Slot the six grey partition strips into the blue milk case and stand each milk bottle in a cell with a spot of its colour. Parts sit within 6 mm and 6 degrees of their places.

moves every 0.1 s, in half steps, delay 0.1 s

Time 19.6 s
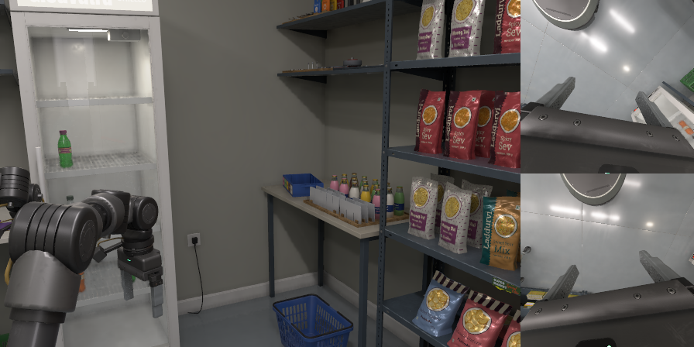C511 R434620489500600500429500570110e425553415 L344625548500600500429500571110e294558507

hold
R500498500 L500498500
R500492500e500492500 L500492500e500492500
R500484500e500484500 L500484500e500484500
R500474500e500474500 L500474500e499474502
R501468498e500466500 L501468498e499468502
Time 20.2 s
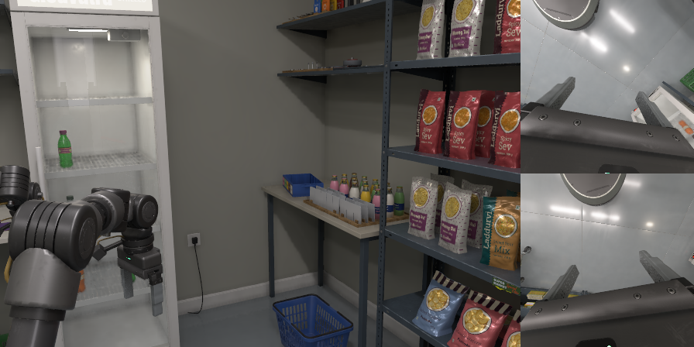C511 R434618490500600500429500570110e425551415 L344623548500600500429500571110e294555507

R501458498e500458500 L501458498e500458500
R500452500e500454500 L500452500e501454498
R500444500e498452499 L500444500e503448495
R500442500e496452499 L500442500e505448493
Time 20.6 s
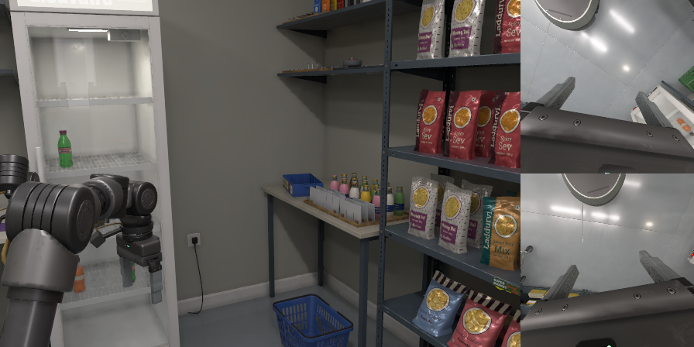C511 R434610490500600500429500570110e425542415 L344614548500600500429500571110e294546507

R500448500e498452499 L500448500e502450497
R498452499e500452500 L498450499e501452498
R500454500e500454500 L498454499e499454502
R500454500e500454500 L500454500e500454500
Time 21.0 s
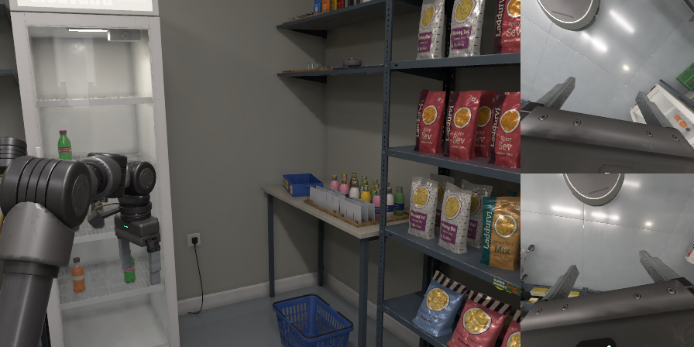C511 R433599490500600500429500570110e424533414 L344604548500600500429500571110e294536506

R501452498e500454500 L501454498e500454500
R501454498e500454500 L501454498e500454500
R501458498e502456501 L500456500e499456502
R500456500e500454500 L500454500e500454500
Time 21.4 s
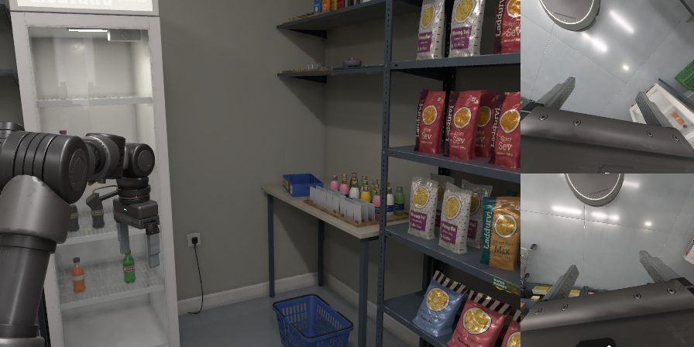C511 R434590489500600500429500570110e424524414 L344595548500600500429500571110e294527506

R499454502e500454500 L500454500e499454502
R500452500e498452499 L500452500e500452500
R500454497e500454500 L500454500e499454502
R500456497e502454501 L500456500e500454500
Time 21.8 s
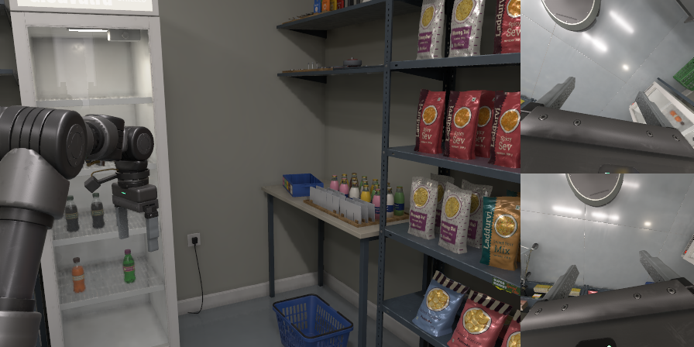C511 R434581490500600500429500570110e424514414 L344586548500600500429500571110e294518506

R500454500e500454500 L501454498e500454500
R502454501e500454500 L500454500e500454500
R500450500e500454500 L500450500e501452498
R498456499e502454501 L498456499e500456500
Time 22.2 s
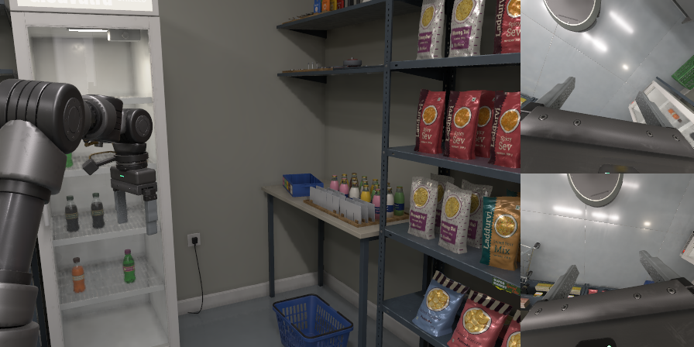C511 R434572490500600500429500570110e424505414 L344577548500600500429500571110e294509506

R500452500e500454500 L501452498e500454500
R501456498e500454500 L500456500e499456502
R500454500e500454500 L500456500e500456500
R500456500e500454500 L500456500e500454500
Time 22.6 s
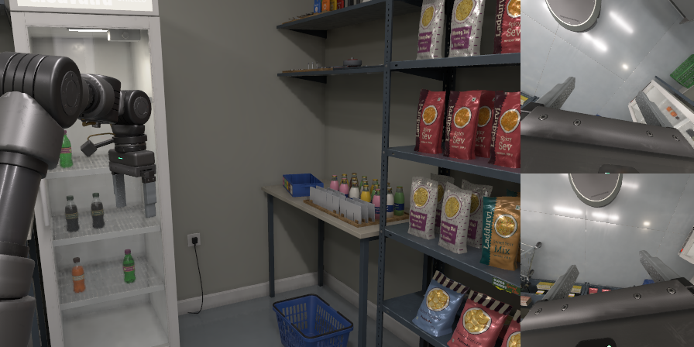C511 R434563489500600500429500570110e424496414 L344568548500600500429500571110e294500506

R500454500e500454500 L501454498e500454500
R501454498e500454500 L500452500e500454500
R501456498e500454500 L500454500e499456502
R500454500e500454500 L500454500e500454500
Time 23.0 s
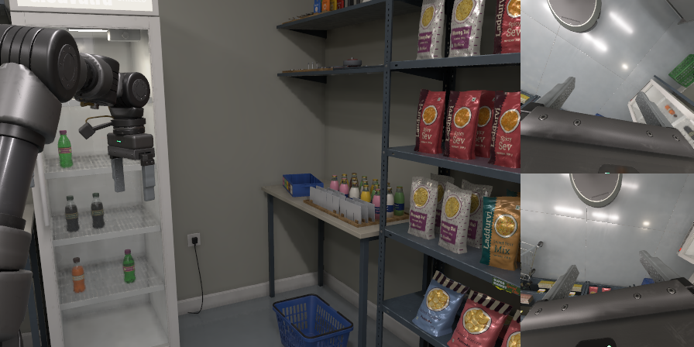C511 R434554489500600500429500570110e424487414 L344559548500600500429500571110e294491506

R500456500e500454500 L501456498e499456502
R500454500e500454500 L500454500e500454500
R500454500e500454500 L500454500e500454500
R500456500e502454501 L500458500e499456502
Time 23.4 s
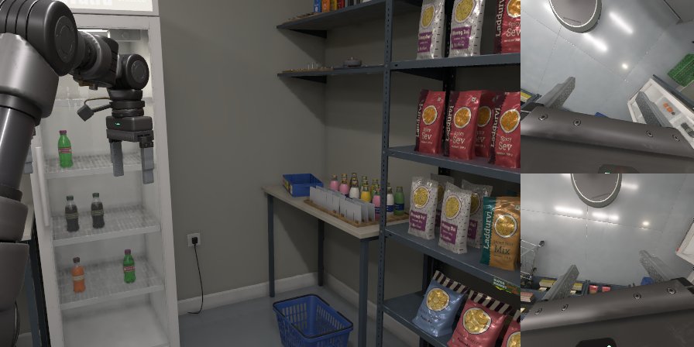C511 R434545490500600500429500570110e424478414 L344550548500600500429500571110e294482506

R500464500e504456501 L501464498e494458505
R501472498e504462501 L500472500e494466505
R500480500e503474500 L500480500e498478503
Re500488500
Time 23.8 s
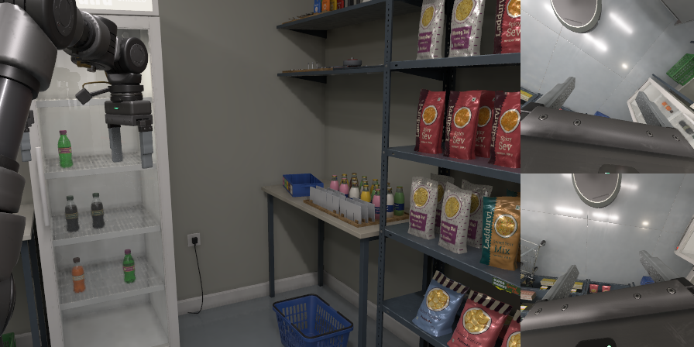C511 R434538489500600500429500570110e425471415 L344543548500600500429500571110e293475507

R500496500
hold
hold
R511504491500506500500
R528512478500514500500
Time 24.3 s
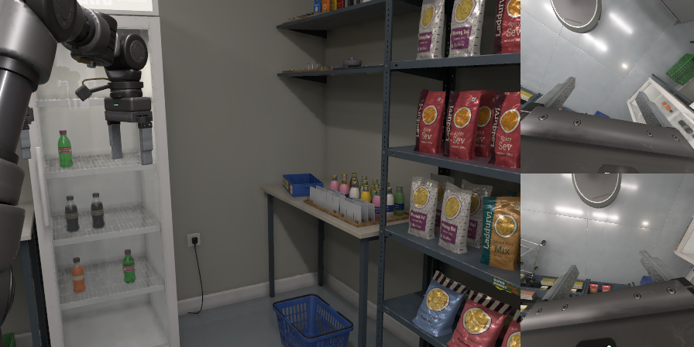C511 R434538490500600500429500571110e425470414 L344543548500600500429500571110e293475507

R556526459500528500500
R576538441500540500500
R591550423500550500500e581498447
R595556411500554500500e609508440
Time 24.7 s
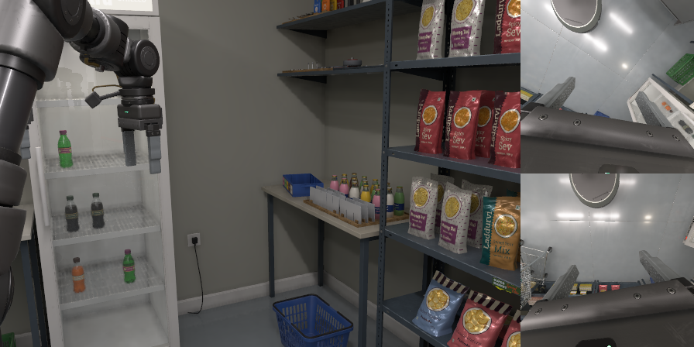C511 R445544481500600500445500584110e435469407 L344543548500600500429500571110e293475507

R592560401500558500500e631522433 L501498498
R586558396500558500500e638536429
R577560391498560499500e641552421
R570560388498560499500e632564417
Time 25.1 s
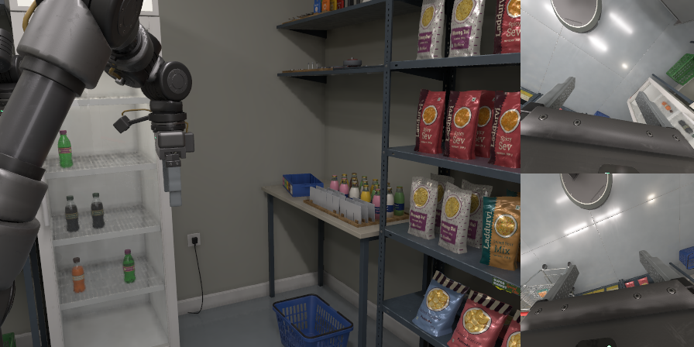C511 R462555462500600501481499598110e462476393 L344543548500600500429500571110e293475507

R559562385498562499500e610564411
R550562384499562502500e583556404
R540558388499560502500
R528552398500554500500
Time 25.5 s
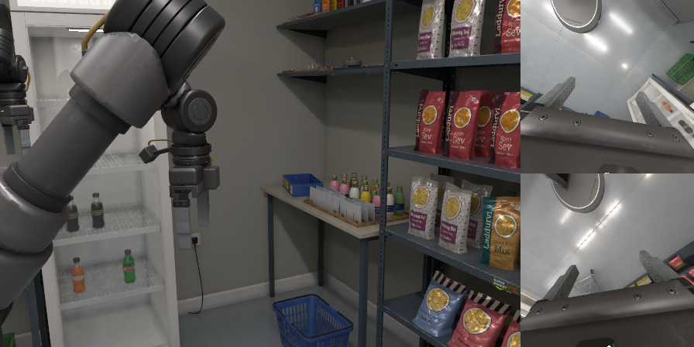C511 R474568439500600500523500597110e481487374 L344542548500600500429500571110e293475507

R517540424498542499500
R507526451498526499500
R502512480497512500500
hold
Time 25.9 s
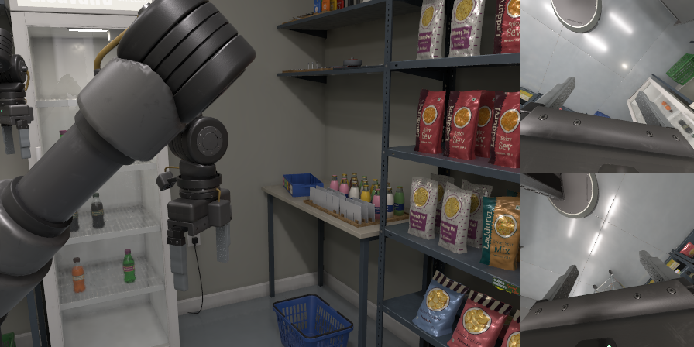C511 R477575426500600500547500588110e485492364 L344542548500600500429500571110e293475507

hold
R500498500500500500500
hold
hold
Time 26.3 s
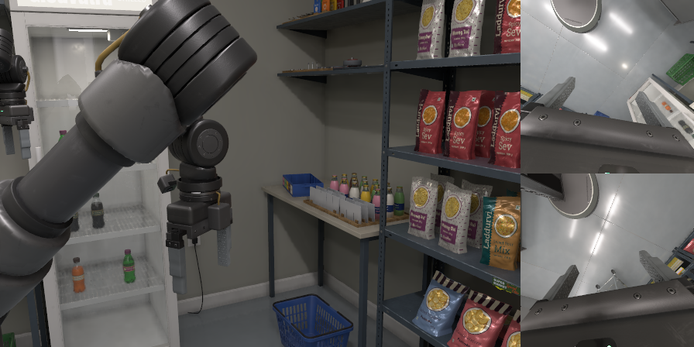C511 R477575426500600500548500588110e485492364 L344543548500600500429500571110e293475507

L498498499
L494496501501500498500
L490496500501498496500
L484494498501498496500
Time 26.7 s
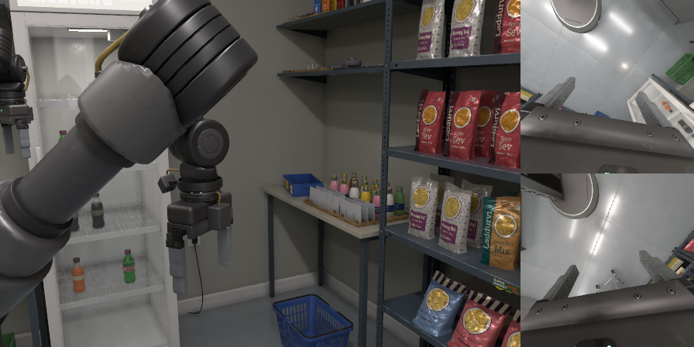C511 R477575425500600500548500588110e485492364 L344542548501600500429500571110e292475507

R498500499 L480492498502498494500
L476492495502498494500
L473492496501496491500e464508482
L471492496500496490500
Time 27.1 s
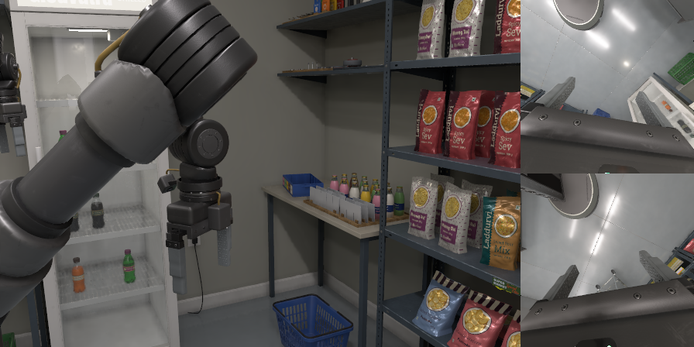C511 R477575425500600500548500588110e485492364 L340541547505600501428503570110e286477504

L466490496501496488500
L466492493502498487500
L463494493503498485500e443522477
L460496491502498484500e440526474
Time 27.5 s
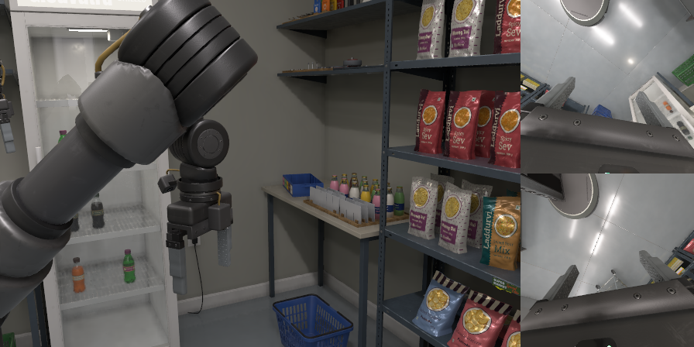C511 R477575425500600500548500588110e485493364 L333539547514599502427509568110e275481501

L461496489502498484500e440530474
L462500488501498481500e436540479
L463504486501500481500e433544480
L463506486499502480500e432552481
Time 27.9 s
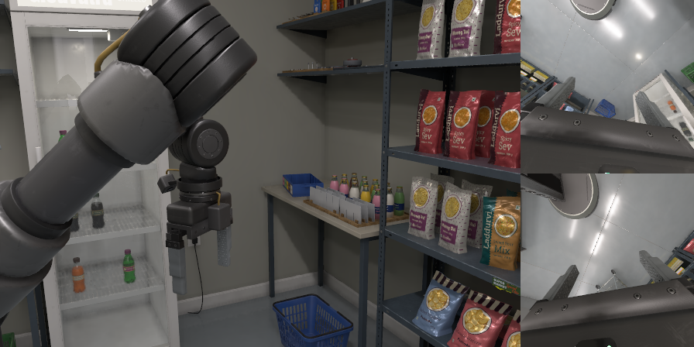C511 R477575425500600500548500588110e485493364 L326539545525597503428517567110e263488496

L466508486501502478500e436556484
L470512486501504478500e437564485
L476516485502506477500e440568487
L483518483502508477500
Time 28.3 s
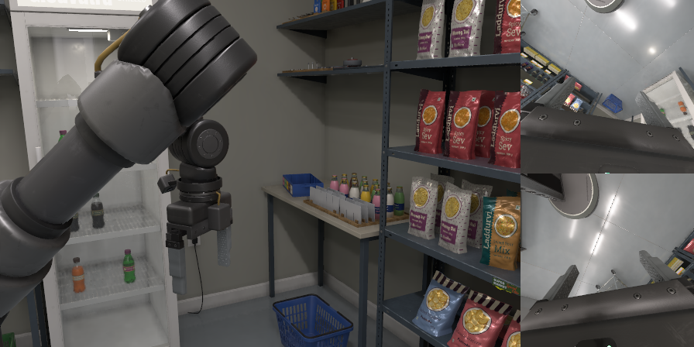C511 R477575425500600500548500588110e485493364 L319541542540592503433527569110e250501493

L488520482500510476500
L493520483500512476500
L499520484503514475500
L506520485505516476500
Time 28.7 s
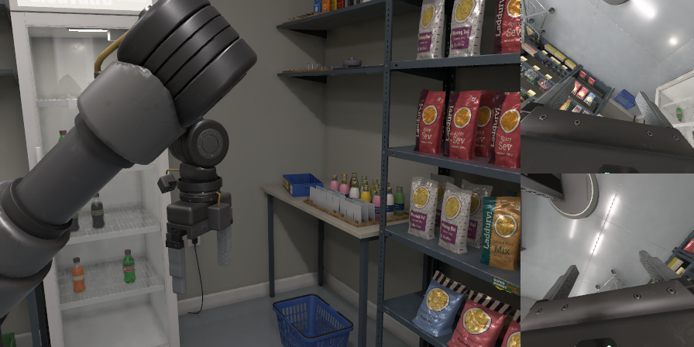C511 R477575425500600500548500588110e485493364 L317545538555584500443537573110e240517493

L514518483505518476500e473586520
L520516482505520476500e480588528
L525514481508522479500e489586536
L531510480509524480500e495580538
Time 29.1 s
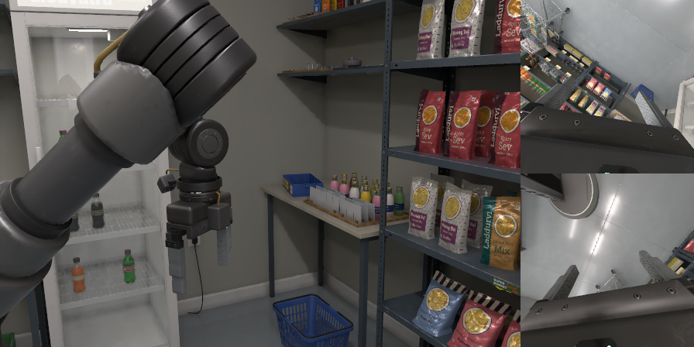C511 R477575425500600500548500588110e485493364 L320548535568573496459542581110e236534498

L534506480511526481500e503574544
L538502478511528481500e510570549
L541498477514528483500e516560550
L543494477516528484500e522550552
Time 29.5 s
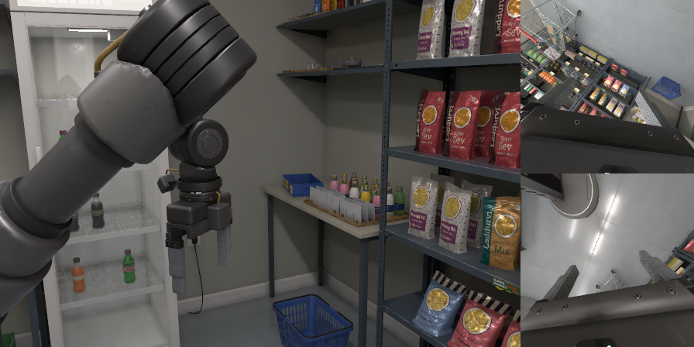C511 R477575425500600500548500588110e485493364 L327549531576564488480540590110e238548507

L543492474519528487500e525542555
L542488471521528488500e531534556
L541486470523528489500e534526556
L539482469524528490500e533514553
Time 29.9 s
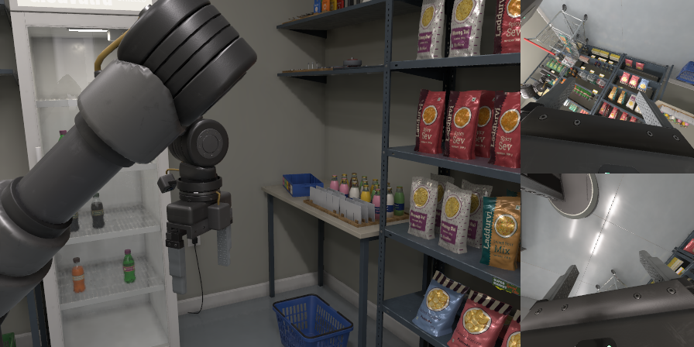C511 R477575425500600500548500588110e485492364 L335548526578559482501528596110e244555518

L538480468526528491500e536504550
L533480467528526495500e537492551
L530480468528524495500e535486544
L528480468530524496500e532478538
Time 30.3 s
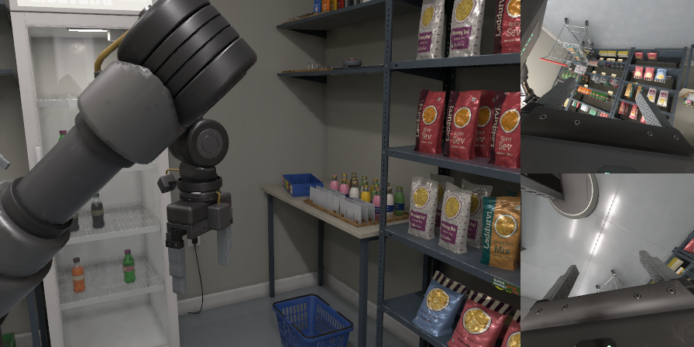C511 R477575425500600500548500588110e485493364 L342544520577559478520510598110e251554528

L525478469530522499500
L524482470530520502500
L540496482529520508500
L565524505523520519500e554428538
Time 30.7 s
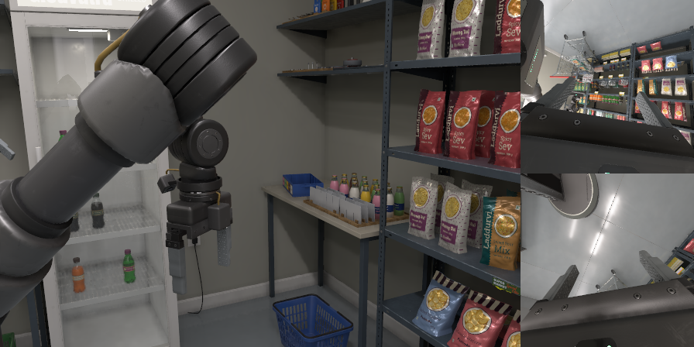C511 R477575425500600500548500588110e485492364 L347540514574564480534490594110e258546534

L585554526516518529500e567418540
L588574535513514534500e574418538
L577586533513514534500e579430537
L564590528514514532500e580438532
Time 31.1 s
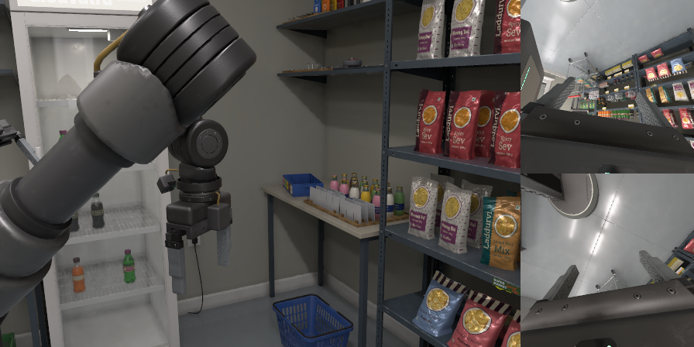C511 R477575425500600500548500588110e485492364 L363551518558579480547488587110e272531542

L549590525512512531500e576448527
L539590525514512529500e577454523
L529590525514512529500e575458519
L520588524515512528500e573464515
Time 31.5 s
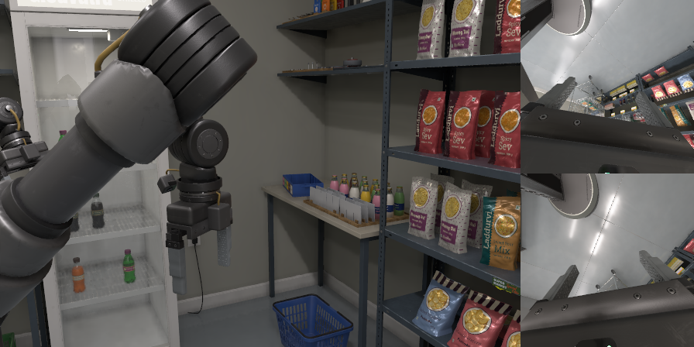C511 R477575425500600500548500588110e485493364 L372569523538591483558491581110e287521546

L511582523513512526500e570468512
L504576522514512525500e566474510
L497568522514510522500e560476506
L493562520512510521500e554480504
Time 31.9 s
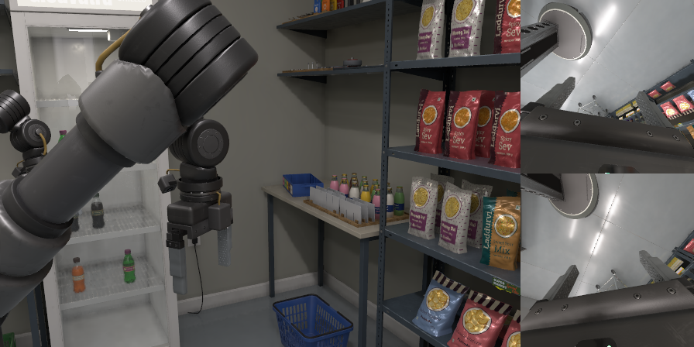C511 R477575425500600500548500588110e485492364 L374585528520597489566495575110e300515548

L492554519512510518500e549482503
L490546517510508517500e545486502
L490538515510508514500e536490501
L489532512508506513500e532492500
